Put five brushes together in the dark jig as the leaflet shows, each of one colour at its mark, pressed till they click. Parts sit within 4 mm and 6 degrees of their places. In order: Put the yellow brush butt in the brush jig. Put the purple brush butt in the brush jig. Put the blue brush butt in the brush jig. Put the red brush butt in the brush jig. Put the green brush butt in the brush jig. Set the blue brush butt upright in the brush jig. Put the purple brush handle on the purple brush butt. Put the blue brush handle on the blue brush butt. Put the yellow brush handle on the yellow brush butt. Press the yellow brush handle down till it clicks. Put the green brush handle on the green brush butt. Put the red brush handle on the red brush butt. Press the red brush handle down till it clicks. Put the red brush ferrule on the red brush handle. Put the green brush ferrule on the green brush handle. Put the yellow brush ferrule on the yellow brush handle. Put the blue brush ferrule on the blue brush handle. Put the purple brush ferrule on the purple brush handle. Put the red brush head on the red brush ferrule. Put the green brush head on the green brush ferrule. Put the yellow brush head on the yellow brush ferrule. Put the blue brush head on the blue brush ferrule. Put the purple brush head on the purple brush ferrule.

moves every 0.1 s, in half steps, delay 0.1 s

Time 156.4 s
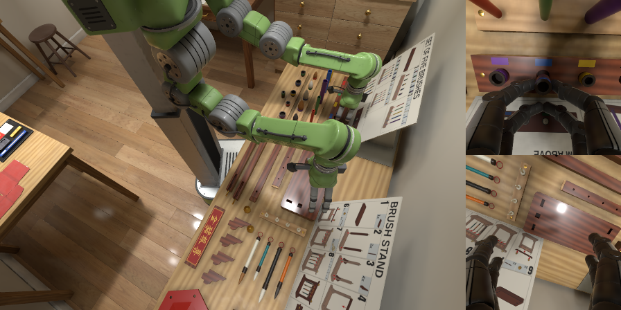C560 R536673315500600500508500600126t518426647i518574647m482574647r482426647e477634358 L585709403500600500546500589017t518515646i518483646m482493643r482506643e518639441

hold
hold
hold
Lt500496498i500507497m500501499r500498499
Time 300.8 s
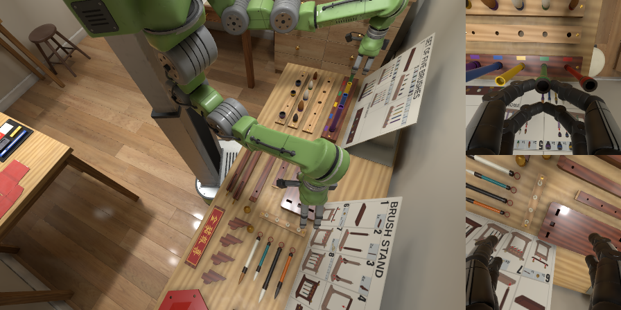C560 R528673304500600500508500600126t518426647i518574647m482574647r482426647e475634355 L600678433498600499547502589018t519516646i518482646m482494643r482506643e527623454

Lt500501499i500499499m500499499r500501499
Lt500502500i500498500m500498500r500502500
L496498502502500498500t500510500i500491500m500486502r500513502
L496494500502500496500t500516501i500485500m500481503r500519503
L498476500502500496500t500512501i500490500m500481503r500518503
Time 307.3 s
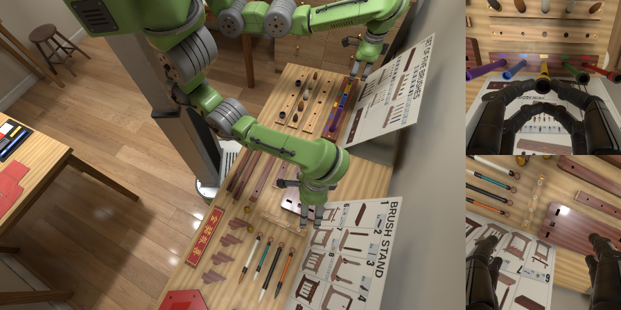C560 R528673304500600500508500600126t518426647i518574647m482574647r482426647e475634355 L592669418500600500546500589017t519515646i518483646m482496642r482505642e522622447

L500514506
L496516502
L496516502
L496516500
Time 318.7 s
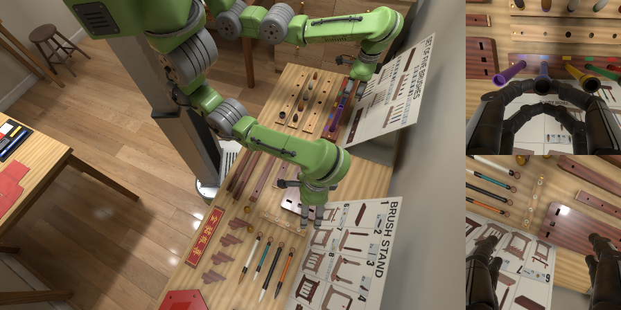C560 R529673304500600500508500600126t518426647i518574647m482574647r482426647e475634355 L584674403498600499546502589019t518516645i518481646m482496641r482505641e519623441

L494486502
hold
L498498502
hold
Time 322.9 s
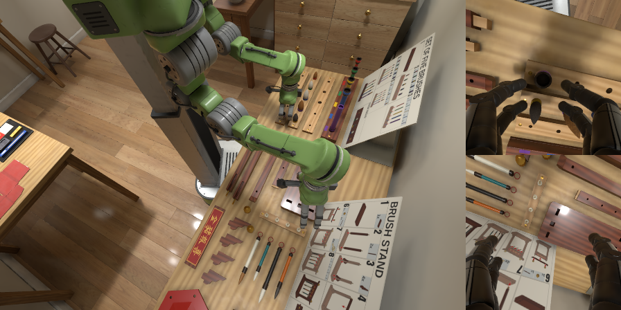C560 R528673304500600500508500600126t518426647i518574647m482574647r482426647e475634355 L528706414499600501527499596049t518532647i518468647m482468646r482532646e471647465

hold
hold
L498500502
Lt500497500i500503500m500502500r500497500
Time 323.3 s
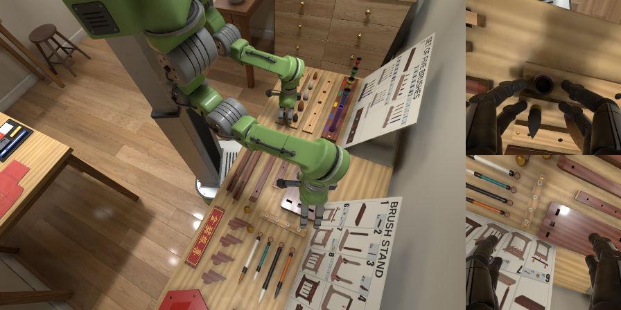C560 R528673304500600500508500600126t518426647i518574647m482574647r482426647e475634355 L528712414500600500527500596049t518532647i518468647m482468646r482532646e471649465

L498502500t500491500i500508500m500508500r500492500
L498504500t500488500i500512500m500512500r500488500
Lt500488500i500512500m500511500r500488500
Lt500487500i500512500m500511500r500488500
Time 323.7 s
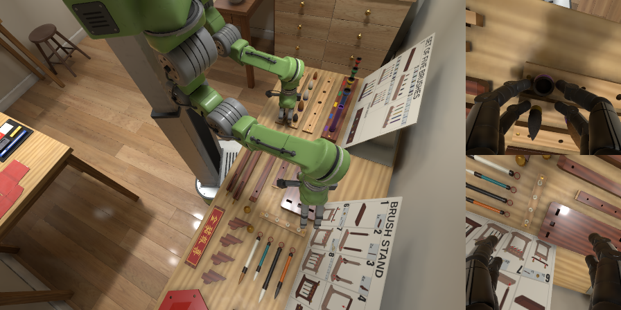C560 R528673304500600500508500600126t518426647i518574647m482574647r482426647e475634355 L528712414500600500527500596031t518523647i518476647m482476646r482524647e471649465

L498498502t500494500i500511500m500511500r500489500
Lt500493497i500511496m500508497r500492497
Lt500480489i500530484m500524487r500476486
Lt500467480i500545469m500536474r500464473
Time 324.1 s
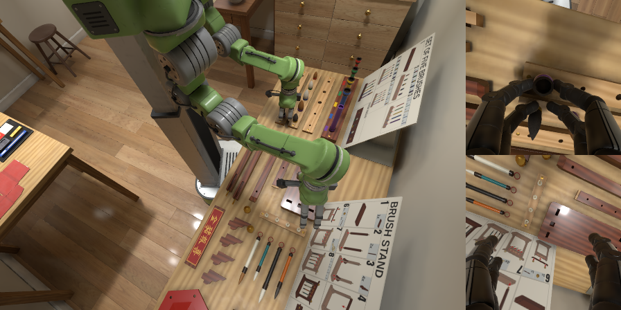C560 R528673304500600500508500600126t518426647i518574647m482574647r482426647e475634355 L528712414500600500527500596023t518519647i518480648m482487645r482511645e471649465

Lt500465478i500547467m500535475r500466474
L498494502t500464478i500548467r500469478
L498482502t500464479m500531479
L498466500
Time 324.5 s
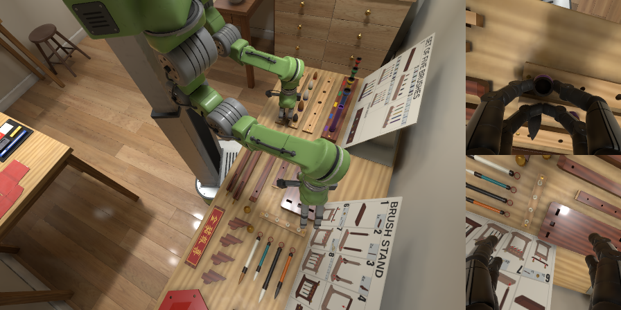C560 R528673304500600500508500600126t518426647i518574647m482574647r482426647e475634355 L528712414500600500527500596021t518517646i518481646m482495640r482504640e471649466

L500444500
L502424498e506478494
L512410495e517480485
L525404487500502500500e531480472
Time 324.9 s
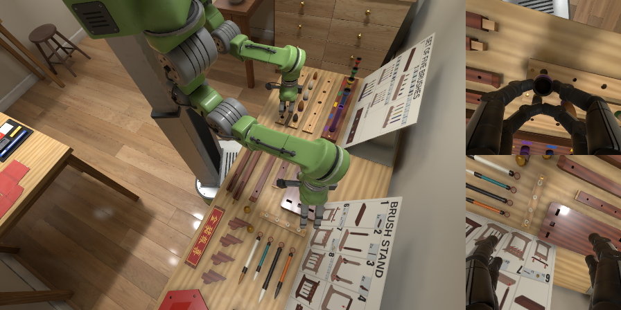C560 R528673304500600500508500600126t518426647i518574647m482574647r482426647e475634355 L529699414500600500527500596020t518517646i518481646m482495641r482504640e471645465

L541406480500504500500e546476461
L553414473500506500500e557470453
L562424467500508500500
L570434462500510500500
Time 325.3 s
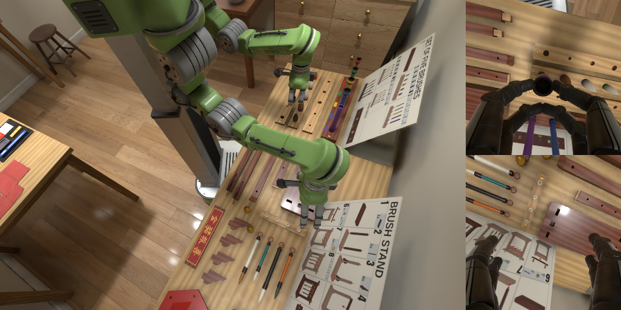C560 R528673304500600500508500600126t518426647i518574647m482574647r482426647e475634355 L538681409500600500530500595021t518517646i518481646m482495641r482504640e480641458

L576444458500512500500
L580452456500512500500
L582462453500512498500
L584468455500512498500
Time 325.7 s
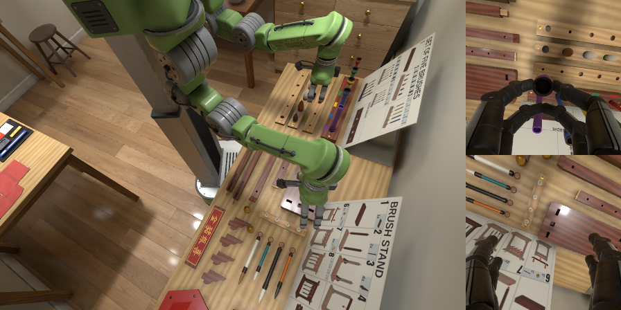C560 R528673304500600500508500600126t518426647i518574647m482574647r482426647e475634355 L554670400499600501538500593020t518517646i518481646m482495641r482504640e495631447

Re502502500 L584474455498512498500e571458452
L578480458498510498500
L562488467498508496500
L547492475
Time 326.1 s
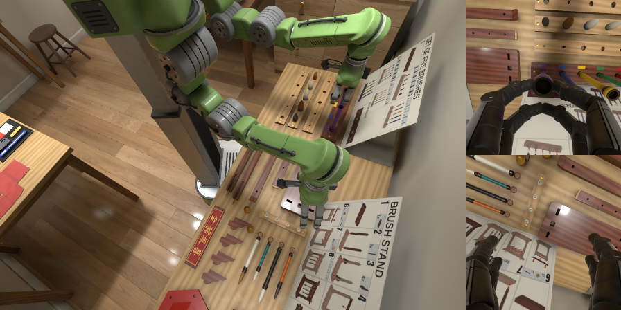C560 R528673304500600500508500600126t518426647i518574647m482574647r482426647e475634355 L571666390498600501545500589020t518517646i518481646m482495641r482504640e510622436

L523496489498502496500
L506498498
hold
hold
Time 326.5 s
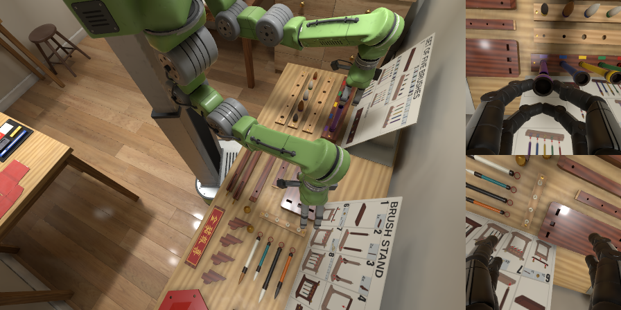C560 R528673304500600500508500600126t518426647i518574647m482574647r482426647e475634355 L576665388500600501547500589020t518517646i518481646m482495641r482504640e515619433

hold
Lt501465480i499548467
L500500502
L500502502
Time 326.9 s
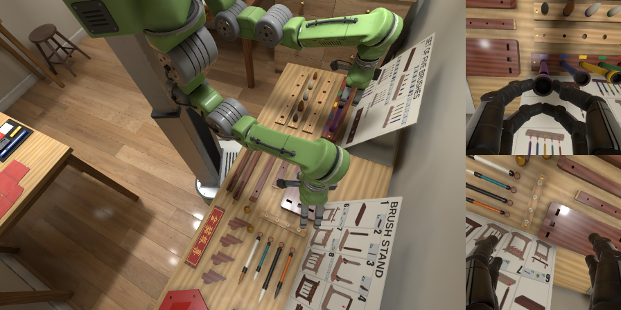C560 R528673304500600500508500600126t518426647i518574647m482574647r482426647e475634355 L576665388500600500547500589021t518517646i518481646m482495641r482504640e515619433

hold
hold
hold
L498508504498500500500
L498520504
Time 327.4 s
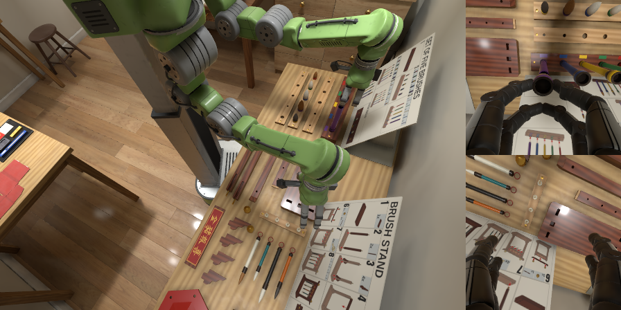C560 R528673304500600500508500600126t518426647i518574647m482574647r482426647e475634355 L576666388500600500546500589021t519517646i518481646m482495641r482504640e515620433

L498524504498500502500
L498520502
L498516502
L498516502
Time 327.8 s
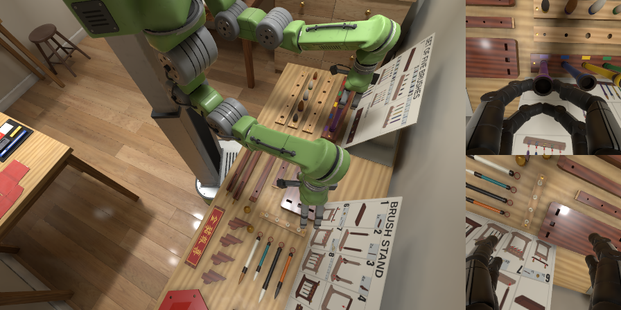C560 R528673304500600500508500600126t518426647i518574647m482574647r482426647e475634355 L576670388499600499546501589021t519517646i518481646m482495641r482504640e515622434

L496520502
L494526504
L494530504
L494536506500500500500
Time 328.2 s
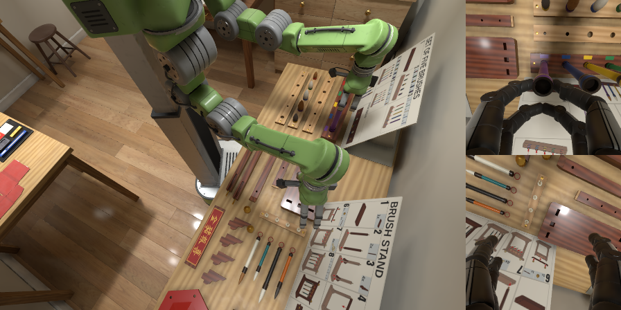C560 R528673304500600500508500600126t518426647i518574647m482574647r482426647e475634355 L576672388500600499546501589021t519517646i518481646m482495641r482504640e515624434

L496536506
L496532506
L498518504
L498500504
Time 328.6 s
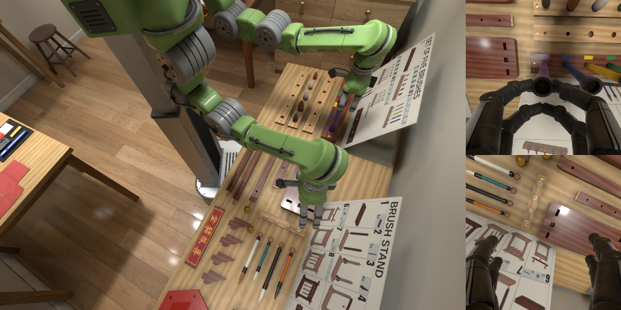C560 R528673304500600500508500600126t518426647i518574647m482574647r482426647e475634355 L576673388500600498547501588021t519517645i518480645m482495641r482504640e515624434

L498488502
L498478502
L496474502
L494482502
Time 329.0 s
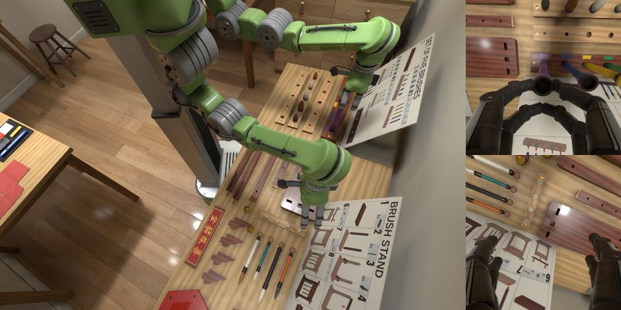C560 R529673304500600500508500600126t518426647i518574647m482574647r482426647e475634355 L577670388499600499546501589021t519517646i518481646m482495641r482504640e515623434

L496490502
L498496502
hold
hold
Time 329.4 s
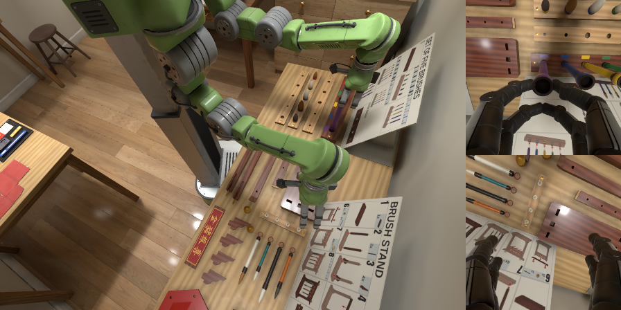C560 R528673304500600500508500600126t518426647i518574647m482574647r482426647e475634355 L576669388500600499546501589021t519517646i518481646m482495641r482504640e515621434

hold
hold
L496496502
L496496504
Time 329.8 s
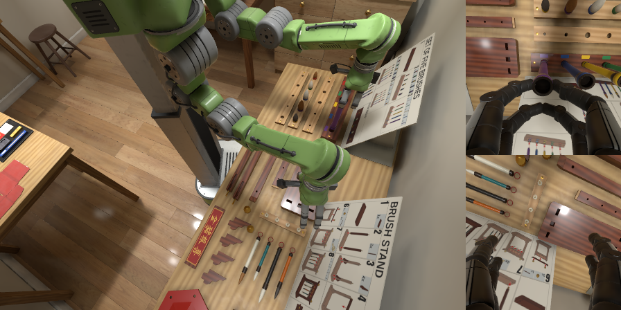C560 R528673304500600500508500600126t518426647i518574647m482574647r482426647e475634355 L576669388500600499546501589021t519517646i518481646m482495641r482504640e515622434

hold
hold
hold
L496512502t500481492i500528488m500517491r500483491
L496524502t500499500i500501500m500501500r500499500
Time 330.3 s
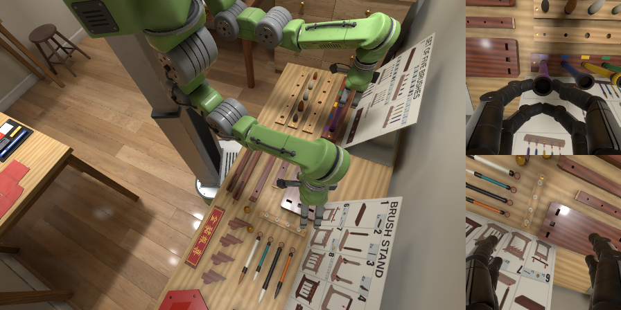C560 R528673304500600500508500600126t518426647i518574647m482574647r482426647e475634355 L576669388500600499546501589021t519517646i518481646m482495641r482504640e515621434

L496520502t500501500i500499500m500499500r500501500
L498506502t500501500i500499500m500499500
Lt500502499i500499499m500499499r500501499
Lt500502499i500499499m500498499r500502499
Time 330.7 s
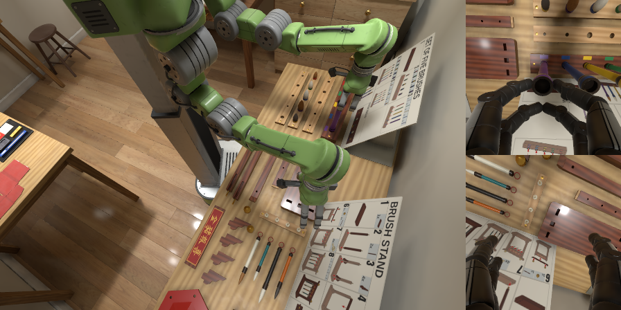C560 R528673304500600500508500600126t518426647i518574647m482574647r482426647e475634355 L576672388500600499547501589026t519520646i518478647m482492642r482506641e515624434

Lt500508500i500493500m500488503r500514503
L498494502502500500500t500508500m500485504r500517504
L498476502t499505501i500495501m500485505r500516505
L498458504i500499500m500490503r500510503
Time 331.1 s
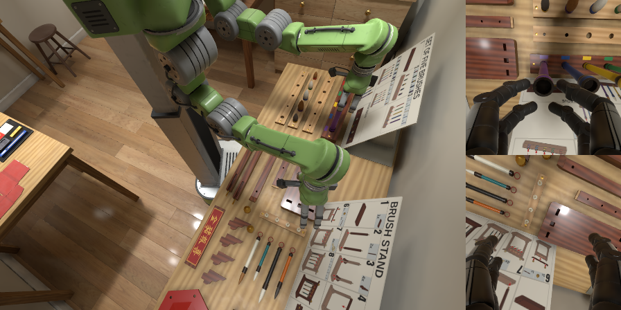C560 R528673304500600500508500600126t518426647i518574647m482574647r482426647e475634355 L576672388500600499547501589037t519526646i518473646m482484644r482516643e515623434

L497458518i500501500r500506502
L496468538500498500500m500497500
L496484566500496500500m500498500
L495492588500494500500
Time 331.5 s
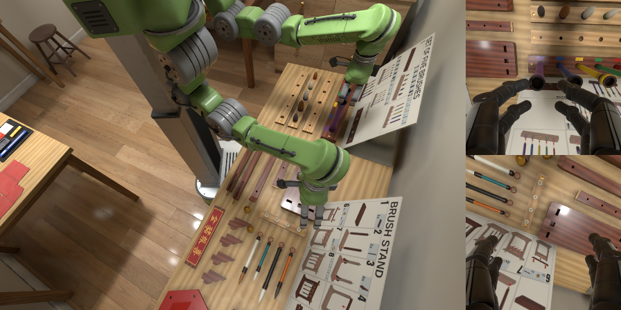C560 R528673304500600500508500600126t518426647i518574647m482574647r482426647e475634355 L576664393500600500546500589039t518527647i518472647m482474646r482526646e514620436

L494502603502492500500r500501500
L494508606502490500500
L496514608502490502500
L496518606500490502500
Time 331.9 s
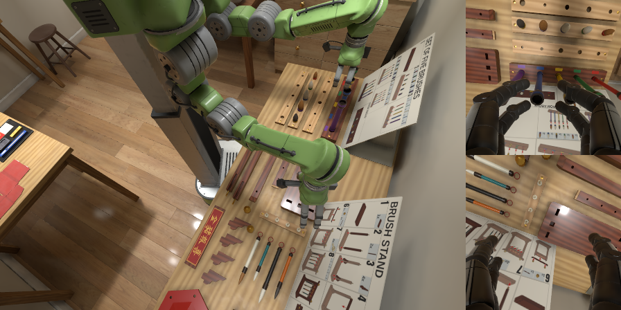C560 R528673304500600500508500600126t518426647i518574647m482574647r482426647e475634355 L575664411501600500541500591039t518527647i518473647m482473646r482527647e509623447

L496524606500490502500
L494528605502490502500
L494532603502490500500
L494538601502490500500
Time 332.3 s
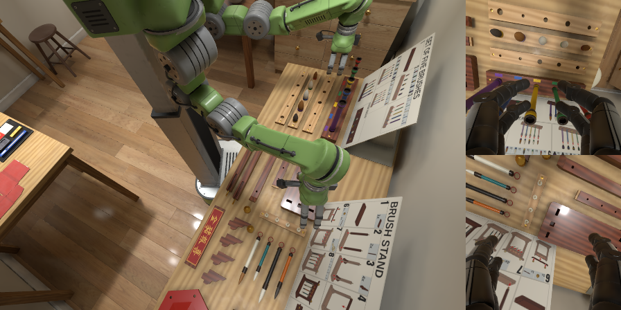C560 R528673304500600500508500600126t518426647i518574647m482574647r482426647e475634355 L574670435500600500534500594039t518527647i518473647m482473646r482527647e504628457

L495546596502490500500
L495552592502492500500
L495560586500494500500
L494568578500494500500
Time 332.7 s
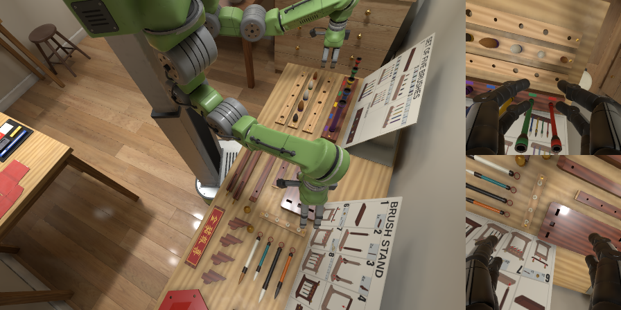C560 R528673304500600500508500600126t518426647i518574647m482574647r482426647e475634355 L573680454500600500528500596039t518527647i518473647m482473646r482527647e500635465

L496580564
L497588550502498500500
L498592530
L499588514e492546502
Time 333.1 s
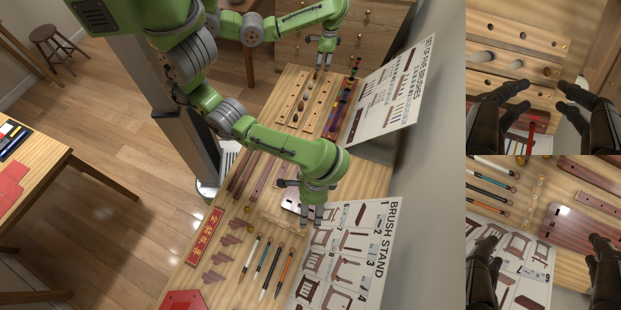C560 R528673304500600500508500600126t518426647i518574647m482574647r482426647e475634355 L573697466499600500526501597039t518527647i518473647m482473646r482527647e497644469

L498574504
L498556500
L498526500
hold
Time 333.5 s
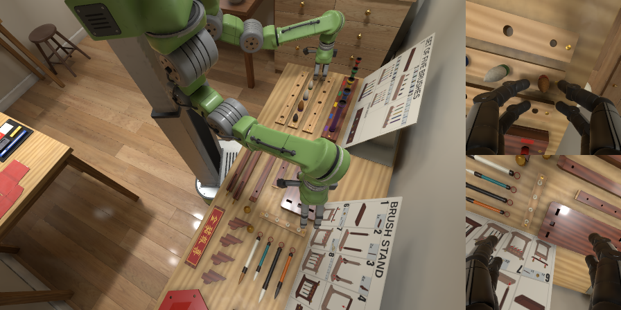C560 R528673304500600500508500600126t518426647i518574647m482574647r482426647e475634355 L573711467499600500526500597039t518527647i518473647m482473646r482527647e496651470

L498498500
hold
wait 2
L500500500
L500500498
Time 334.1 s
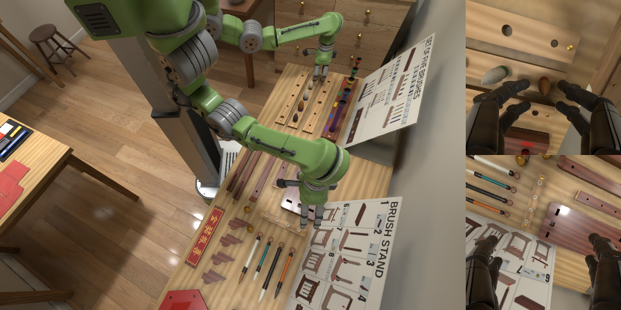C560 R528673304500600500508500600126t518426647i518574647m482574647r482426647e475634355 L573711467500600500526500597039t518527647i518473647m482473646r482527647e496651470

hold
hold
hold
L500502502t500495500i500505500m500505500r500495500
L502502502t500489500i500511500m500511500r500489500
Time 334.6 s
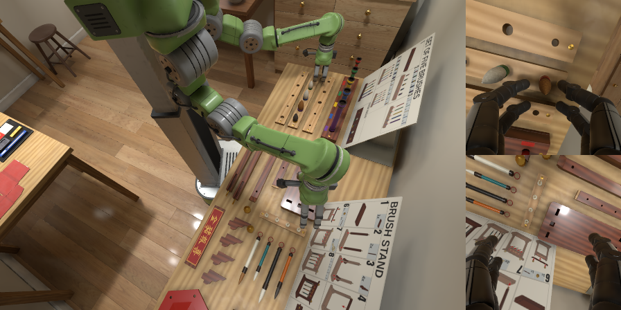C560 R528673304500600500508500600126t518426647i518574647m482574647r482426647e475634355 L573712467500600500526500597039t518527647i518473647m482473646r482527647e496651470

Lt500488500i500512500m500512500r500488500
Lt500488500i500512500m500512500r500488500
Lt500496499i500506498m500506498r500493498
Lt500485493i500522490m500521490r500478490
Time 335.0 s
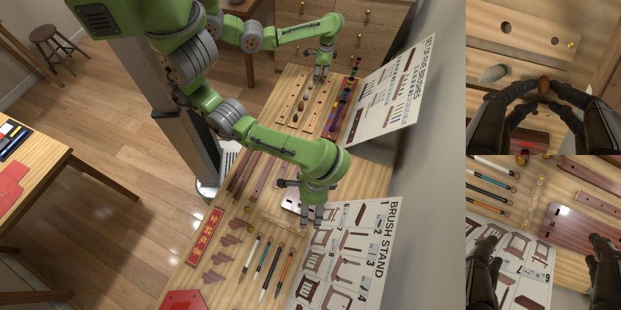C560 R528673304500600500508500600126t518426647i518574647m482574647r482426647e475634355 L573712467500600500526500597014t518514647i518484647m482485647r482515647e496651470

Lt500474485i500537477m500535478r500465478
Lt500466479i500545468m500540470r500460470
Lt500468479m500535474r500466474
Lt500467479r500465473
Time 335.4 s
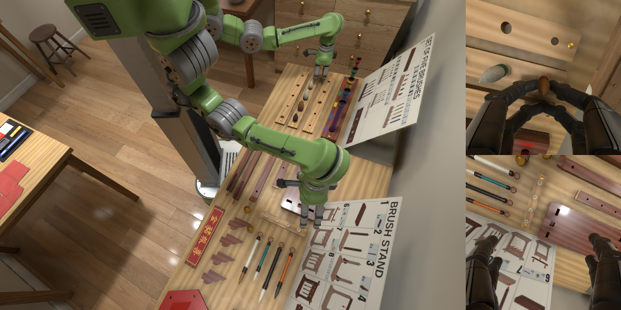C560 R528673304500600500508500600126t518426647i518574647m482574647r482426647e475634355 L573712467500600500526500597010t518512645i518487645m482495642r482505642e496651470

hold
L498496500r500465474
L498484500
L498468500
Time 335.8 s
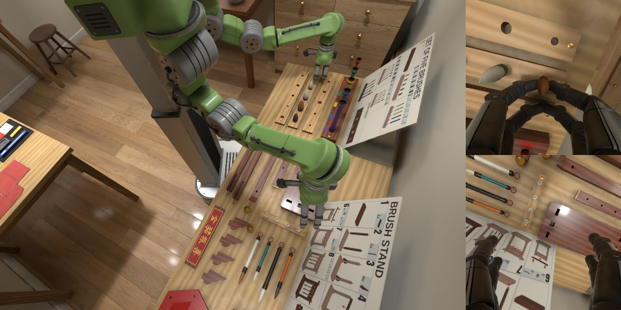C560 R528673304500600500508500600126t518426647i518574647m482574647r482426647e475634355 L573712467500600500526500597010t518512645i518487645m482496642r482505642e496651470

L500448500
L504430498
L514416493
L521408489500502500500
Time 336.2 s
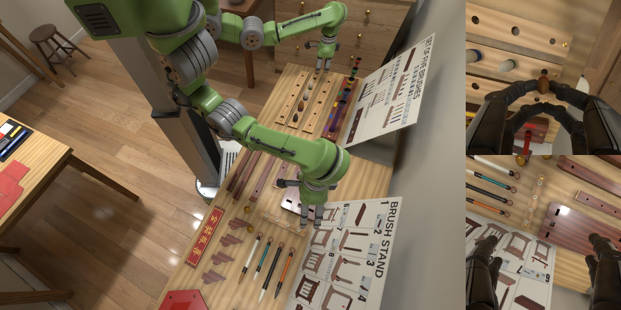C560 R528673304500600500508500600126t518426647i518574647m482574647r482426647e475634355 L574702467500600500526500597010t518512645i518487645m482495642r482505642e497648470

L533410482500506500500
L543414478500508500500
L552422471500510500500
L560432467500512500500
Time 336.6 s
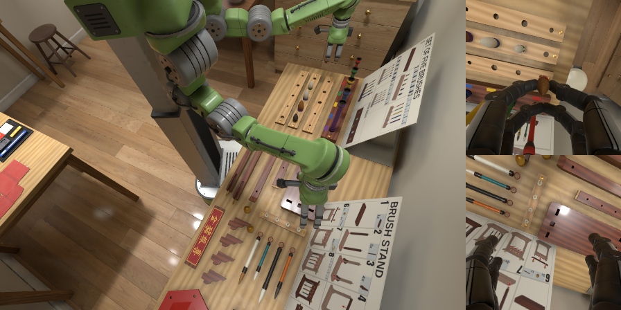C560 R528673304500600500508500600126t518426647i518574647m482574647r482426647e475634355 L582682463501600500530499596010t518512645i518487645m482495642r482505642e505638468

L568442462500516500500
L572448460500516500500
L572458458500516500500
L568468460498514498500
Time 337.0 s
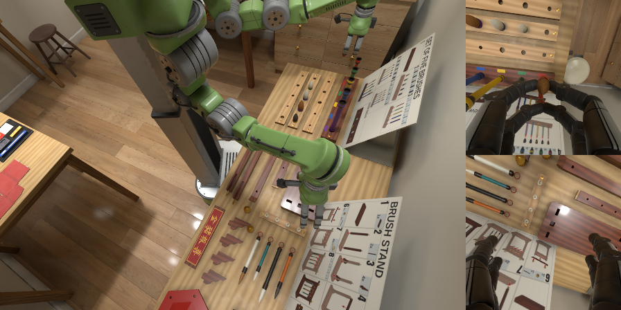C560 R528673304500600500508500600126t518426647i518574647m482574647r482426647e475634355 L596671454499600501540500592009t518512645i518487645m482495642r482505642e520626464

L556480467498510498500
L541488478500506496500
L521494489500504496500
hold
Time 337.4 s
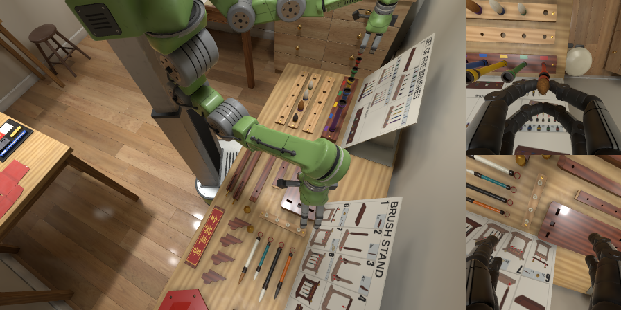C560 R528673304500600500508500600126t518426647i518574647m482574647r482426647e475634355 L607667448499600500546500589009t518512645i518487645m482495642r482505642e532617460

hold
hold
hold
hold
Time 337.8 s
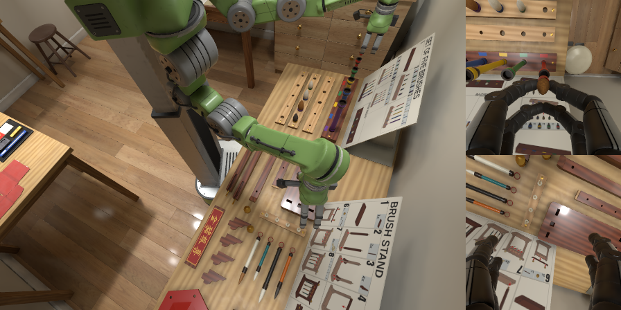C560 R528673304500600500508500600126t518426647i518574647m482574647r482426647e475634355 L608667448500600500546500589009t518512645i518487645m482495642r482505642e532618460

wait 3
L496512506498500502500
L498526506498500504500
L498528506498500504500
L498520502
